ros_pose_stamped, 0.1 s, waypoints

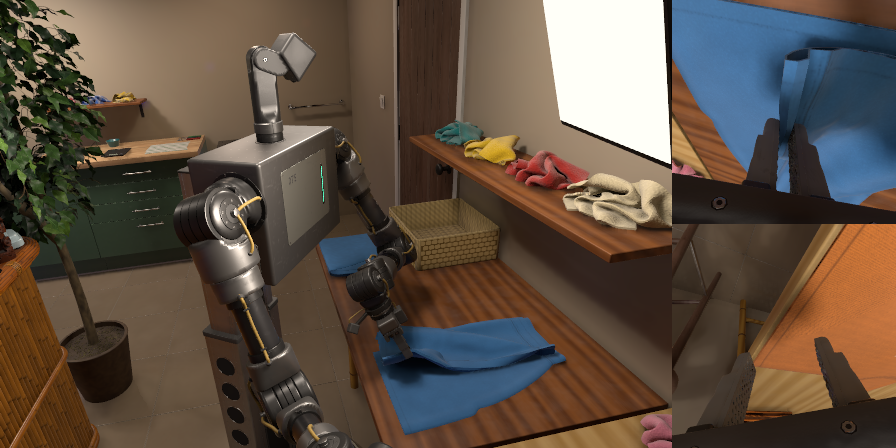R 551 -501 96, 48 -16 -87, 31 95 0, 52. L 360 27 78, 49 2 -87, -41 89 -21, 10. Base. Camera 593 -838 822, -39 83 -40, 91 40 -6
right_pose: {position: {x: 0.5513, y: -0.5011, z: 0.0960}, orientation: {x: 0.150, y: 0.954, z: -0.042, w: 0.256}}
right_gripper: {position: 0.0525}
left_pose: {position: {x: 0.3603, y: 0.0271, z: 0.0778}, orientation: {x: -0.233, y: 0.938, z: -0.049, w: 0.251}}
left_gripper: {position: 0.0104}
base: {forward: 0.0000, left: 0.0000, turn_left: 0.000}

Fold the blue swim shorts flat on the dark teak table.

right_pose: {position: {x: 0.5512, y: -0.5013, z: 0.0958}, orientation: {x: 0.150, y: 0.954, z: -0.042, w: 0.256}}
left_pose: {position: {x: 0.3810, y: 0.0029, z: 0.0702}, orientation: {x: -0.230, y: 0.937, z: -0.053, w: 0.258}}
left_gripper: {position: 0.0014}
